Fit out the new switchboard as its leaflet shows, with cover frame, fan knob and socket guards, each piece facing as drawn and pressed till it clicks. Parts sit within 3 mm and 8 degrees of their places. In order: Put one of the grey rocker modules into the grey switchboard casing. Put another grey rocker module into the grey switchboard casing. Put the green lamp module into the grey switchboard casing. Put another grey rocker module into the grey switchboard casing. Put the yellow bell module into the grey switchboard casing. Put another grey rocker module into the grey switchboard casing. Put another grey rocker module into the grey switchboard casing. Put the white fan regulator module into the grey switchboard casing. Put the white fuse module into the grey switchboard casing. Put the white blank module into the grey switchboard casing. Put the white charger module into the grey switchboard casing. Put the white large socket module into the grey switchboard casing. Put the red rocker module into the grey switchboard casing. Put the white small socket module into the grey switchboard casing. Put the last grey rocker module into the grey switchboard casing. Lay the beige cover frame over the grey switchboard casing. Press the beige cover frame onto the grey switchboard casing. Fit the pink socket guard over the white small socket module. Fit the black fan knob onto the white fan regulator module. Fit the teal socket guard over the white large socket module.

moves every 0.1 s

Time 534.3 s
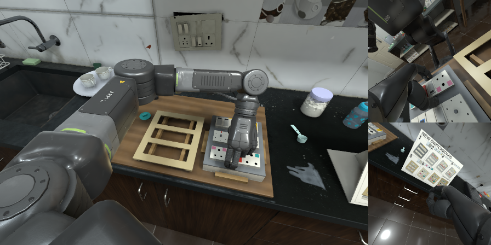C546 R640581223500600500539500592000t533578595i529610621m505540564r490538559l478538555e606586151 L534620331500600500521500598056t515489624i524419625m507418625r490460559l478458554e468565348 E538544

Re506518519 Lr500500503l500501503
Re506518520 Lt500499500r500500502l500500502
Re506517522 Lr500500502l501501502
Re506516523 Lr500500502l501501503
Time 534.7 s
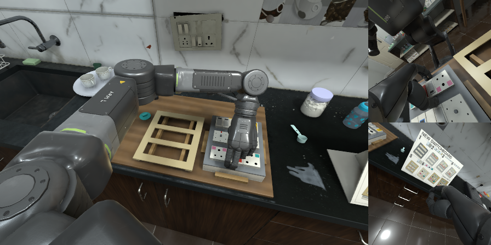C546 R640581222500600500539500592000t533578595i529610621m505540564r490538559l478538555e609593159 L534620331500600500521500598055t515489624i524419625m507418625r490460563l478460558e468566348 E538544

Re506516525 L499499500r500500502l500500501
R498499501e506513523 Lr500500502l500500501
R495499505e505508516 Lr500500502
R490500509499500501500
